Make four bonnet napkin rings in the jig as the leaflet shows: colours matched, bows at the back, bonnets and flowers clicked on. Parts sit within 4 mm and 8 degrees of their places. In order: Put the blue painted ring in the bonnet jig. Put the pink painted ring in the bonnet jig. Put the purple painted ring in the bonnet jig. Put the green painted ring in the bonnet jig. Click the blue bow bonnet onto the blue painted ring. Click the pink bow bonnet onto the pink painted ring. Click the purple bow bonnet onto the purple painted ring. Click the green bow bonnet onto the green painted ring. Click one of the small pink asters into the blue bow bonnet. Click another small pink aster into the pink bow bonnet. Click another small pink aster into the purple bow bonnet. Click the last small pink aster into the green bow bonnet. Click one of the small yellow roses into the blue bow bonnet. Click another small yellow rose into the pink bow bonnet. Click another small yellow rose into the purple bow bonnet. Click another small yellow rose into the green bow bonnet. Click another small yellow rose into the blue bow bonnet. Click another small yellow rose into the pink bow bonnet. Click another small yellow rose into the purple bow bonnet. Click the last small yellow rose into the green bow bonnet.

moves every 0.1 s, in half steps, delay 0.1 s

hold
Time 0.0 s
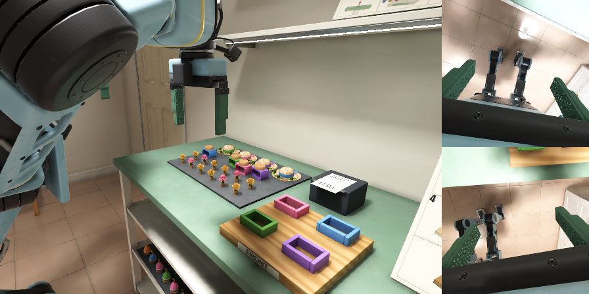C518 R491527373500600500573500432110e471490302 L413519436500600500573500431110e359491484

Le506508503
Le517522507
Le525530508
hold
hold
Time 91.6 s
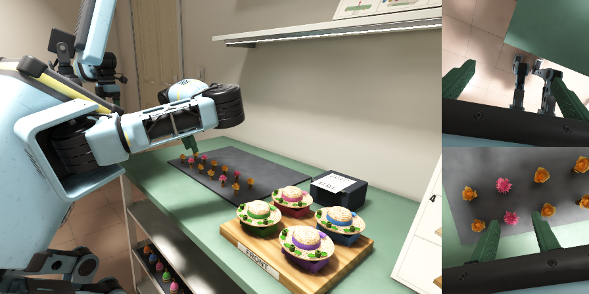C518 R475576486529594521560500420046e505522410 L389549515500600500573500431110e327519552

R497526504
hold
hold
hold
R502512500498498500500
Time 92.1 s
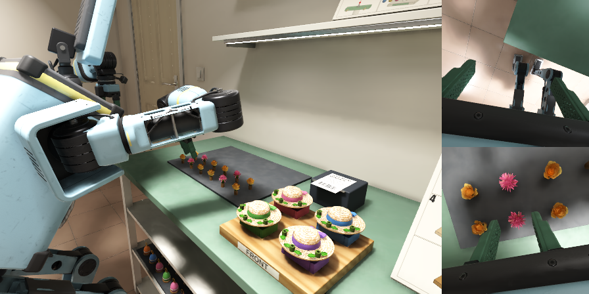C518 R474581488529593521560500420046e504525414 L389549515500600500573500431110e326519552

R504524503
R502530502
R500528500
R500524498
R500520498
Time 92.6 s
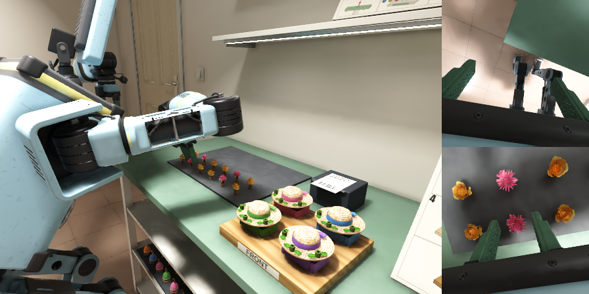C518 R475587488529594521561499420046e505529414 L389549515500600500573500431110e326519552

R500512500
hold
hold
R500498500500500500460
R500500500500500500460
R500500500500500500460
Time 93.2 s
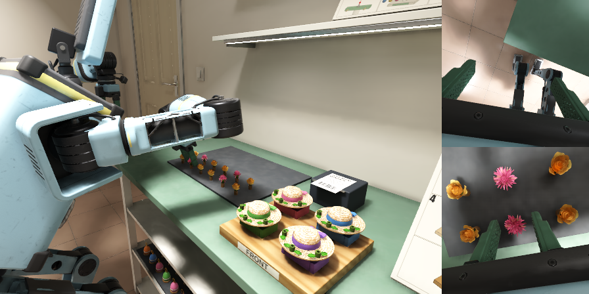C518 R475589488529594521561499420041e505530415 L389549515500600500573500431110e326519552

hold
hold
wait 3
R500478500e498480498
R502454500
R505426497
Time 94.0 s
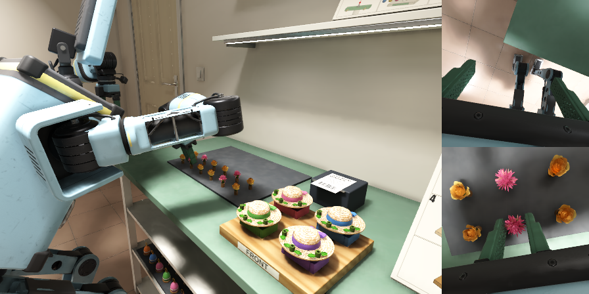C518 R475586488529593521561499420029e505529414 L389549515500600500573500431110e326520552

R510410489
R525408469
R540420448e511462429
R554446427
R561470416500498500500
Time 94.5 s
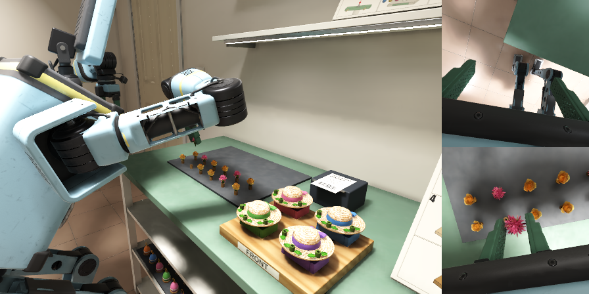C518 R481564480529593521561499421029e506519405 L389549515500600500573500431110e326519552

R568488411
R568494411
R566500411e497520388
R567500409
R567500409
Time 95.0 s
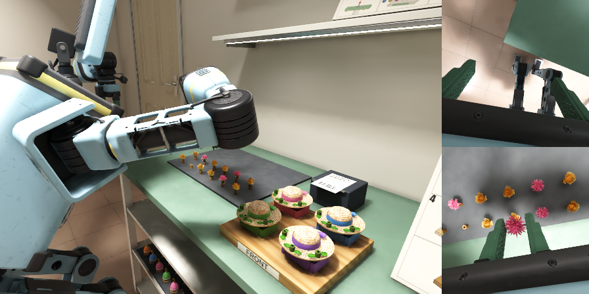C518 R499562456528594522562500421029e508523375 L389549515500600500573500431110e326519552

R569502409
R569500409
R569498409
R567500409
R567500409
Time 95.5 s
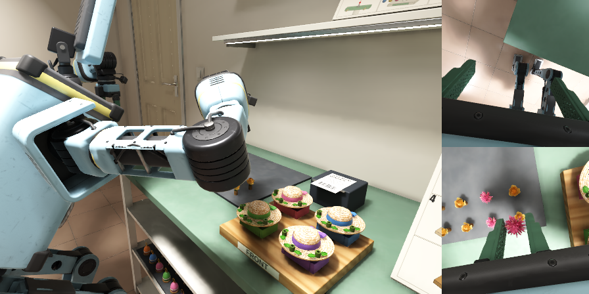C518 R518561431528594521562500421029e502531347 L389549515500600500573500431110e326519552

R569500409500500498500
R568500411
R568500411
R569500409498500500500
R569500407e474516470
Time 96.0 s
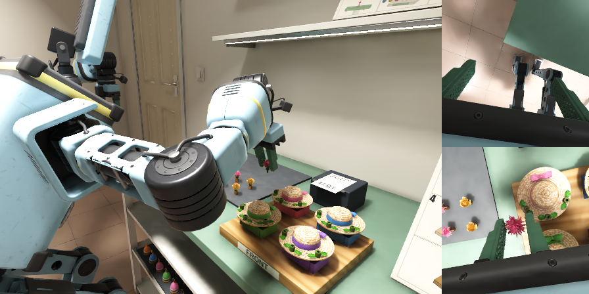C518 R536562407528594522562500421029e491537331 L389549515500600500573500431110e326519552

R567498409498500498500e479518479 Le502500500
R567500409
R566502411
R566512411
R561516418
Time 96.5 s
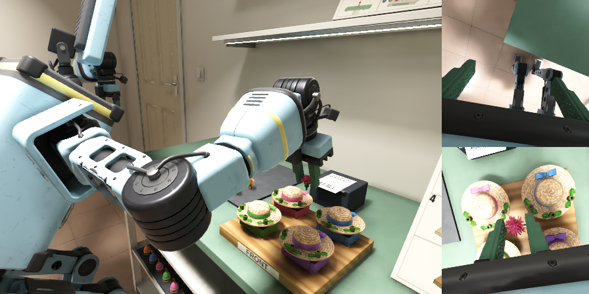C518 R555562383528594522562500422029e486541325 L389549515500600500573500431110e326519552

R544526440
R526530465
R510520485
hold
R500500502
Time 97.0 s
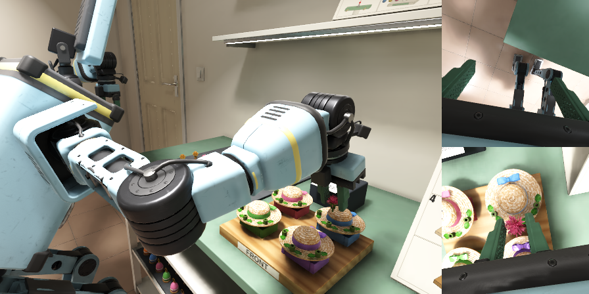C518 R563568372528594521562499422029e484541324 L389549515500600500573500431110e326519552

hold
R500502500
R496512497503500505500
R494522497509500507500
R496524497e495512495 Le502500500
R498522498
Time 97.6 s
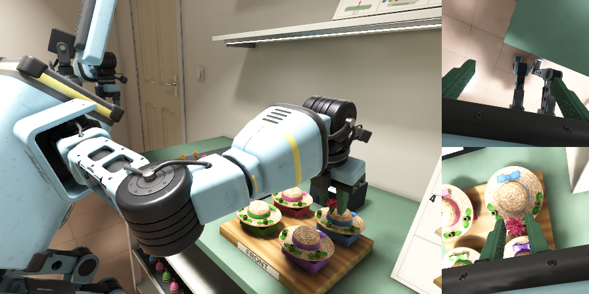C518 R563570372525594524562503422029e484541323 L389549515500600500573500431110e326519552

R498518502
R498518500
R500514500
R500512500
R500508500
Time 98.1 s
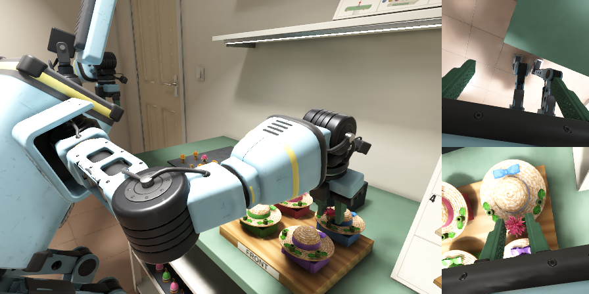C518 R562575371525594525562504422029e483543322 L389549515500600500573500431110e327520552

hold
hold
R502510500
R502516502
R504524503
R506530503
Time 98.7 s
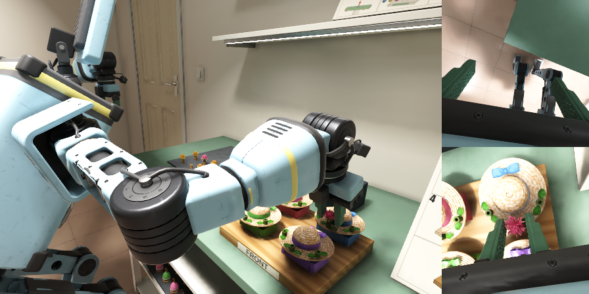C518 R562576371525593525562504422029e482543322 L389549515500600500573500431110e327519552

hold
hold
R506518503
R504508503
R504500503
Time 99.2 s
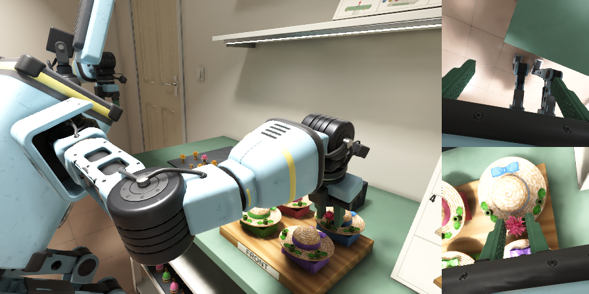C518 R562576371526593525562504422029e482543322 L388549515500600500573500431110e327520552

R502492502
R502492502
hold
hold
R500498500
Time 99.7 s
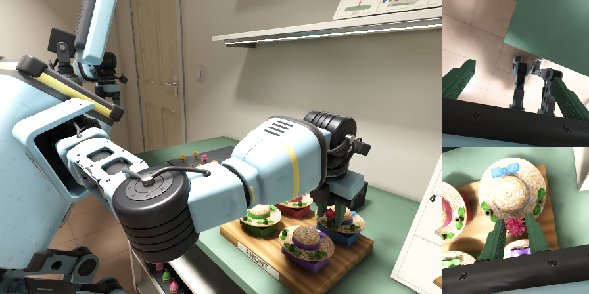C518 R562575371525594525562504422029e483543322 L389549515500600500573500431110e327520552

hold
hold
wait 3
R500504498
R500508498
hold
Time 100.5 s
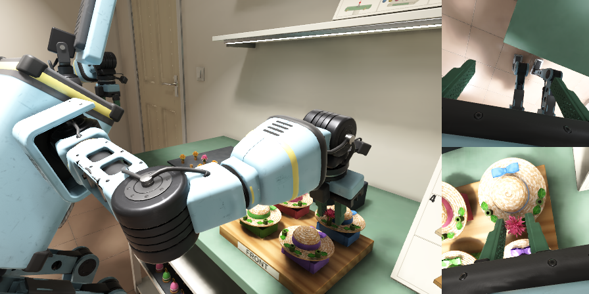C518 R562575371525594525562504422029e482543322 L389549515500600500573500431110e327519552

R500502500500500500514
hold
hold
hold
hold
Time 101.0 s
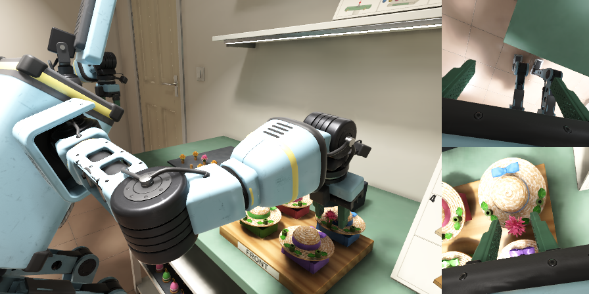C518 R562576371525594525562504422043e482543322 L389549515500600500573500431110e327520552

hold
R497480504
R492460513
R474454536
R456460560
R446474575
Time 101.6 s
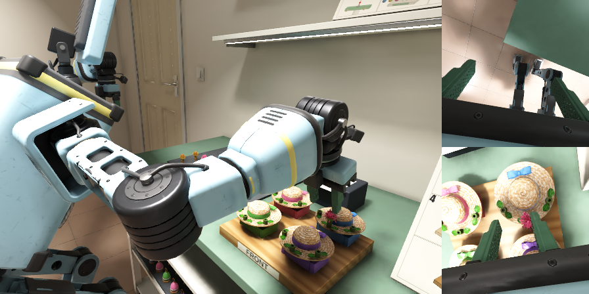C518 R559569376525594525562504422043e483542323 L389549515500600500573500431110e327519552

R441488582500500500503
R441496584e511498510
R439498584500500500500e514498514
R438498586e519492519
R439498584500500500500e527486524
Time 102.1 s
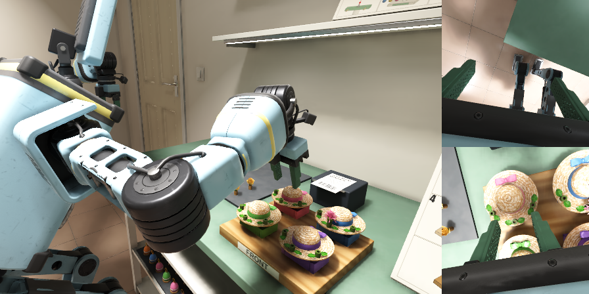C518 R542566398526593524562503421046e485541325 L389549515500600500573500431110e327520552

R439502584498500500500e530486531
R439502584
R439500584
R439500584500500500500
R439500584e540472559 Le500502500
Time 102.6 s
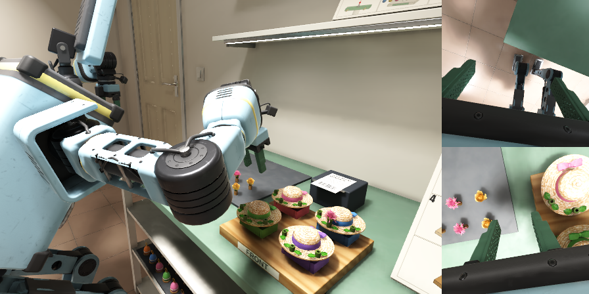C518 R525566420527593523561501421046e493537334 L389549515500600500573500431110e327520552

R441502584498500500500
R441510582
R441526578
R451544565500500500500
R462560551
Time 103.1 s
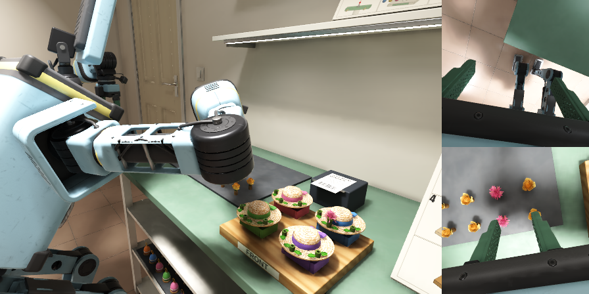C518 R509569442528593521561500421046e504531353 L389549515500600500573500431110e327520552

R475558529e510506530
R490544513e506506511
R498522502e500504500
R498508500
R500500500
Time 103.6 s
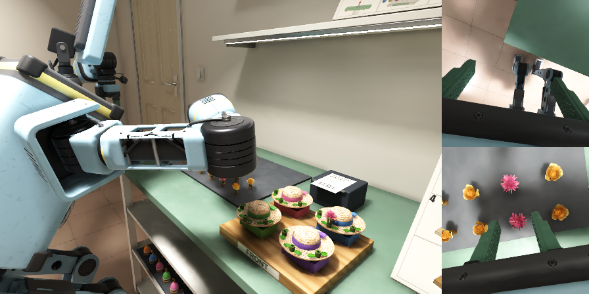C518 R505581447528593521561500421046e507532360 L389549515500600500573500431110e327520552

hold
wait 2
R500512498
R500526498500502500500
R500532498
R500528498
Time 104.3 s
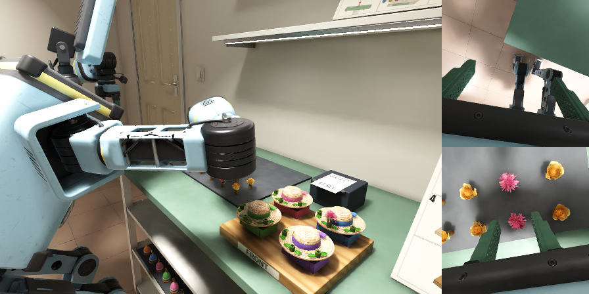C518 R505583447528594521560500420046e507533360 L389549515500600500573500431110e327520552

R500524498
R500520500
R500512500
hold
hold
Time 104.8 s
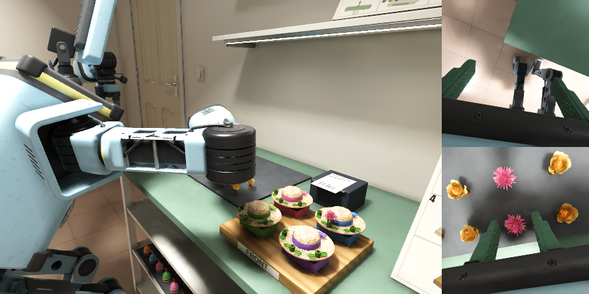C518 R505589447528593521560500420046e507535360 L389549515500600500573500431110e327520552

R500500500500500500460
R500500500500500500460
R500500500500500500460
R500500500500500500468
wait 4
R502482500
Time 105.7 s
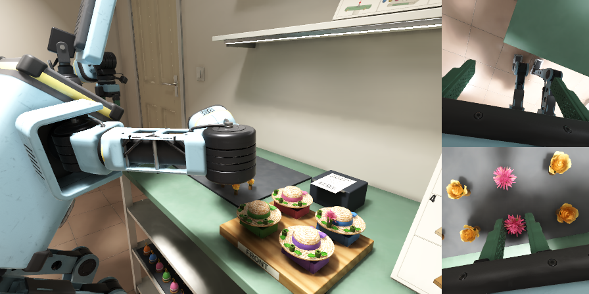C518 R505589447528593521560500420029e507535360 L389549515500600500573500431110e327520552

R502460500
R502436498
R505422493
R517414478e489474480
R530418462e483478463
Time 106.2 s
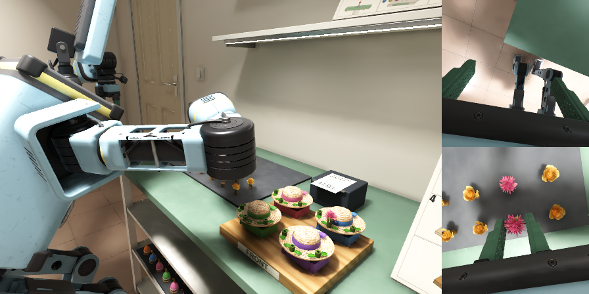C518 R506577446529593522560500420029e506532359 L389549515500600500573500431110e327520552

R541438444
R551460429
R559478422
R559492418
R559498416500500498500
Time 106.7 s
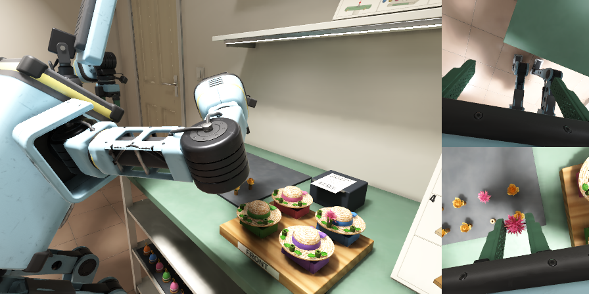C518 R518562431528594521560500420029e500532344 L389549515500600500573500431110e327520552

R559500416
R559502416
R559506418
R557512422
R549518429
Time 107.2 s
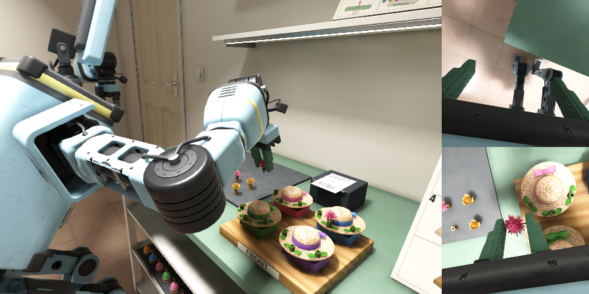C518 R534563408528593522561500421029e490539330 L389549515500600500573500431110e327520552

R534526449
R521528471
R508518489
R502506498
hold
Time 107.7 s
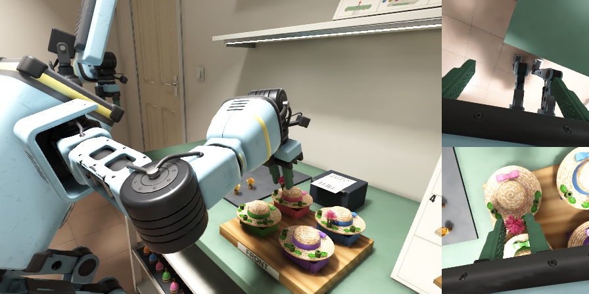C518 R542568397528593522561500420029e485541324 L389549515500600500573500431110e327520552

hold
hold
R498508500504500503500e498510498 Le500498500
R498518500505500505500
R500522498
R500522500502498502500
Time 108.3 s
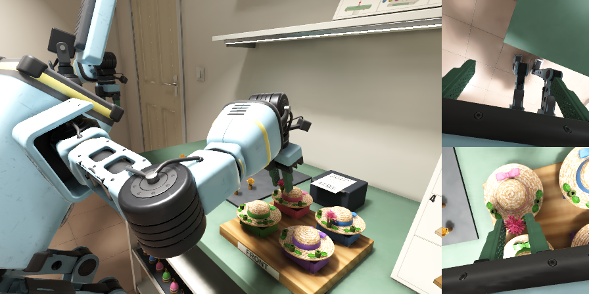C518 R542571397526593524560503420029e484542324 L389549515500600500573500431110e327520552

R500518500
R500516500
R500514500
R500512500
R500508500
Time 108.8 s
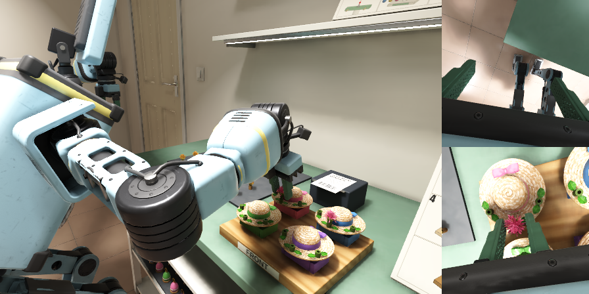C518 R542575397526594525561504421029e483543323 L389549515500600500573500431110e327520552

hold
hold
hold
R500508500
R502516500
R504522501
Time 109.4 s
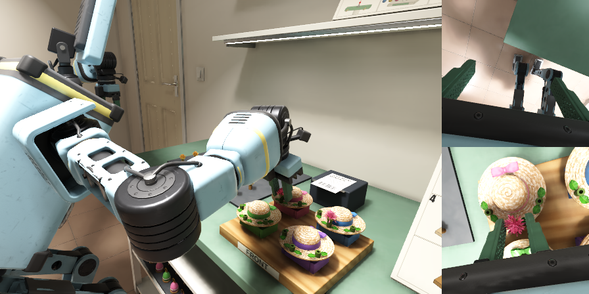C518 R542576397526593525561504421029e483543323 L389549515500600500573500431110e327520552

R504528503
R506526503
hold
R506516503
R504506503
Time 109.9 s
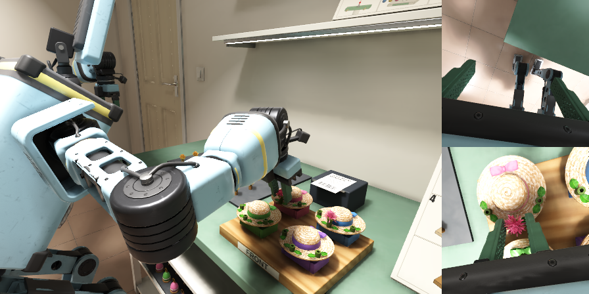C518 R542577397526593525561504421029e482543322 L388549515500600500573500431110e327520552

R504496503
R502490502
R500490500
hold
hold
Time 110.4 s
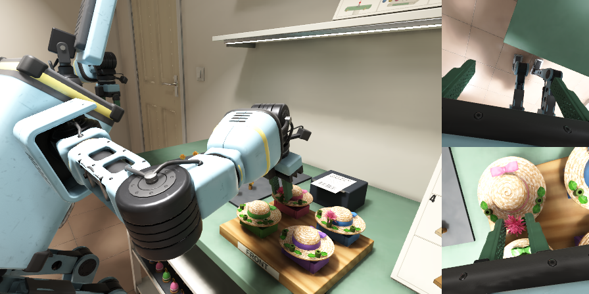C518 R542575397525594524561504421029e483542323 L389549515500600500573500431110e327520552

hold
R500506500
R500510500
hold
R500502500500500500514
hold
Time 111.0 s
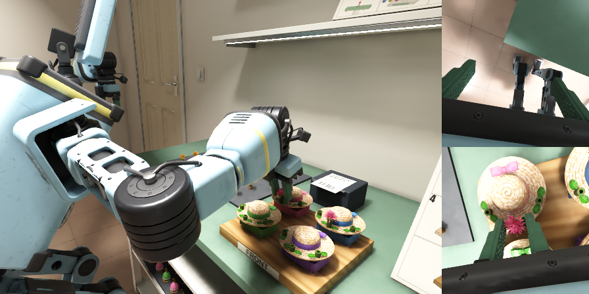C518 R542576397526593525561504421029e483543323 L389549515500600500573500431110e327520552

hold
hold
hold
hold
R497478506
R494456515
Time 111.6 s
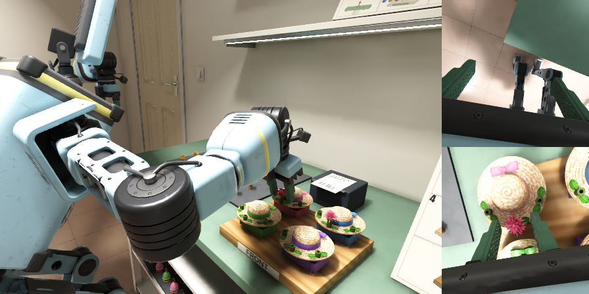C518 R542576397525594525561504421043e483543323 L389549515500600500573500431110e327520552

R479452543
R463460571500500500503
R452476590
R449490595498500500500
R449496597
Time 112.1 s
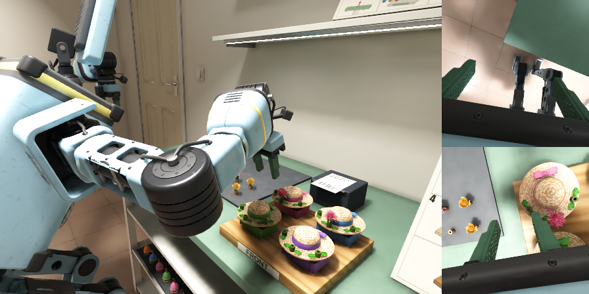C518 R533566413526593524561504421046e490539330 L389549515500600500573500431110e327520552

R449500597e545474566
R449500597500500500500e542470571
R449500597e540470579
R449500597498500500500e539470587
R449500597e534468592
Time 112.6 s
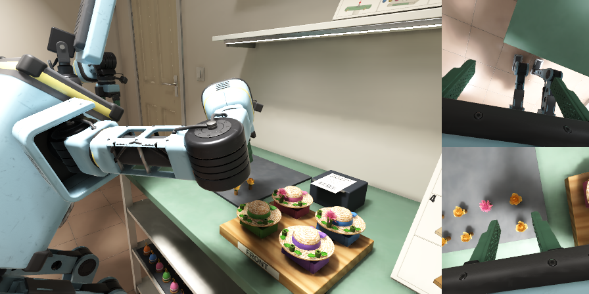C518 R519566439527594523561502421046e502532348 L389550515500600500573500431110e327520552

R449500597
R449502595500500498500
R449502595
R449500597500500500500e508478606
R449500597e500476607
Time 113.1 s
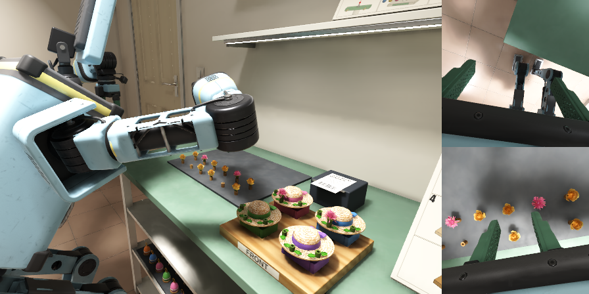C518 R505566465528593522561501420046e509525376 L389549515500600500573500431110e327520552

R449502595498500498500e491478610
R449510595e485488609
R451520594e480498604
R457542580e481510586
R466562562
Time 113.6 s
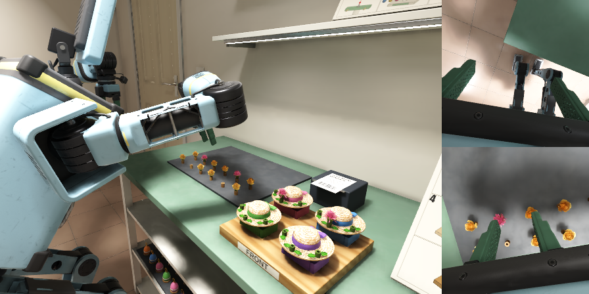C518 R491569491529593521560499420046e506520405 L389549515500600500573500431110e327520552

R480560535
R492548515
R498528502
hold
hold
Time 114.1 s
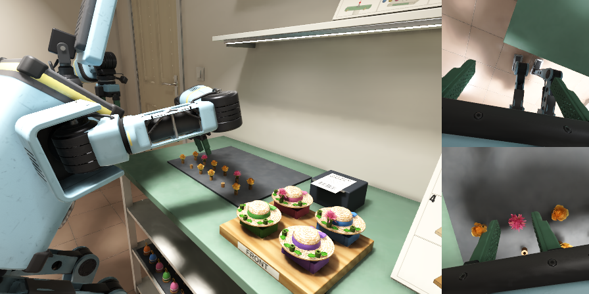C518 R487581497529593521560499420046e504526416 L389549515500600500573500431110e327520552

hold
R500518500
R500534500
R500538498
R498530500
R498518500
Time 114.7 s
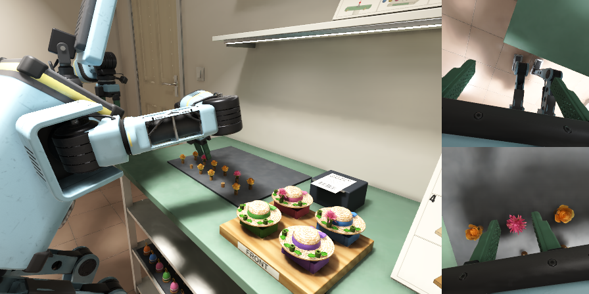C518 R487587497529593521561500420046e504529416 L389549515500600500573500431110e327520552

hold
hold
R500500500500500500460
R502500500500500500460
R500500500500500500460
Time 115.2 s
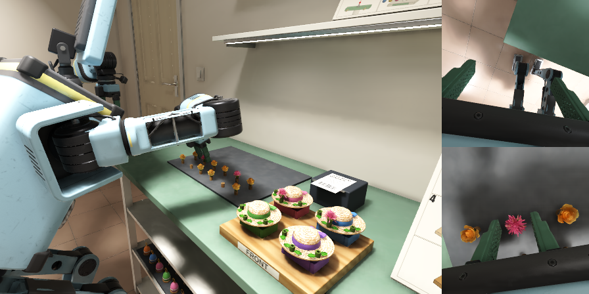C518 R487589497529593521560500420036e504530416 L389549515500600500573500431110e327520552

R500500500500500500470
hold
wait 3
R500480500e498482498
R500456500
R503428496
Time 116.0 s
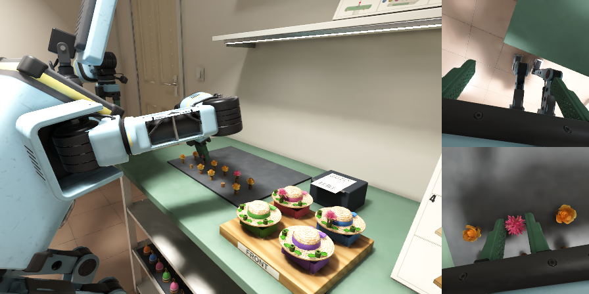C518 R487586497529593521561500420029e504529416 L389549515500600500573500431110e327520552

R506414487
R513410466
R519420442e509460441
R529442419e514474419
R533466406e517490401
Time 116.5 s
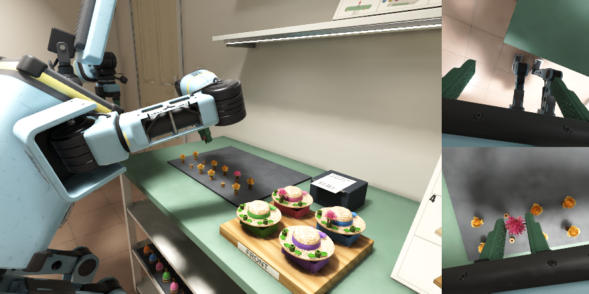C518 R490565488529593522561500420029e505519407 L389549515500600500573500431110e327520552

R536486398
R534496396
R534500396
R536500396
R536500396
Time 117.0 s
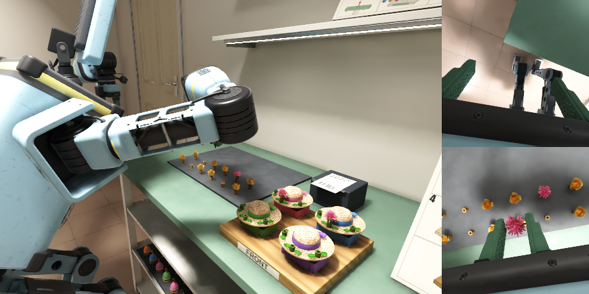C518 R500562460529593522561500420029e509521379 L389549515500600500573500431110e327520552

R534500396e477524387
R534500396
R536500396
R536500396
R536500396
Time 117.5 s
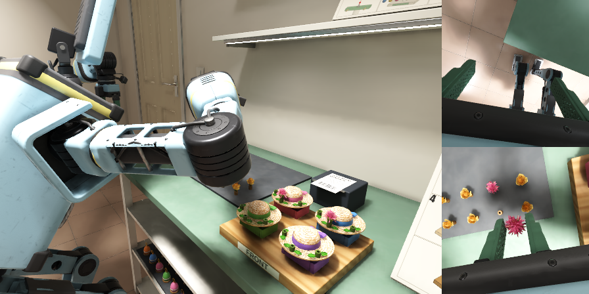C518 R510562432529593521561500420029e502530349 L389549515500600500573500431110e327520552

R534500396500500500500
R536500396
R536498396
R537498394
R537500394
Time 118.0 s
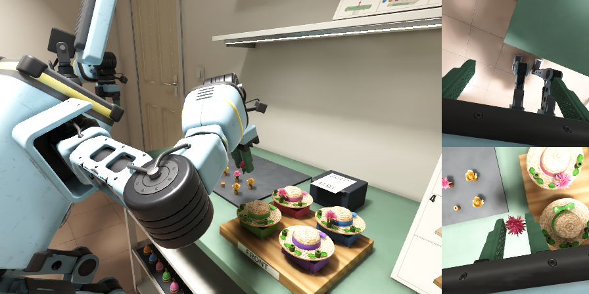C518 R520562404528593522561500421029e486540325 L389549515500600500573500431110e327520552

R536500396
R536500396498500498500
R536500396
R537500394
R535502394
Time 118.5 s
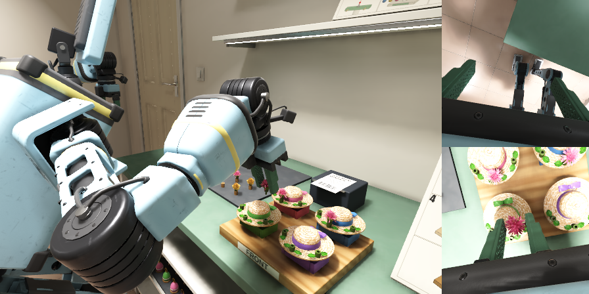C518 R530562376528593522561500421029e470547313 L389549515500600500573500431110e327520552

R534510400
R530518408e470516487
R523526433498502500500
R514528462
R506520485
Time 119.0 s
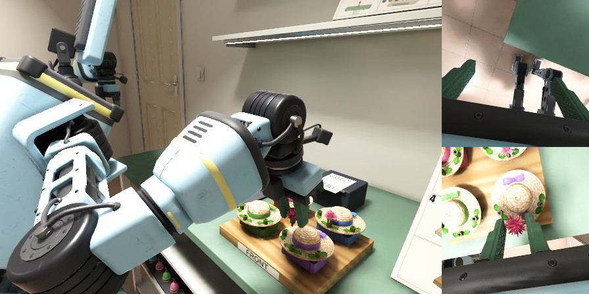C518 R537566353528594521561500421029e461550309 L389549515500600500573500431110e327520552

hold
hold
hold
R496510499496500497500
R494520499495500495500
R496524499497500495500
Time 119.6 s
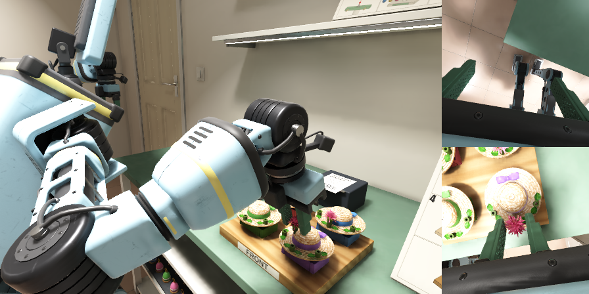C518 R538569352529594520561498421029e460550308 L389549515500600500573500431110e327520552

R500522500
R500518500
R500516500
R500514500
R500514500
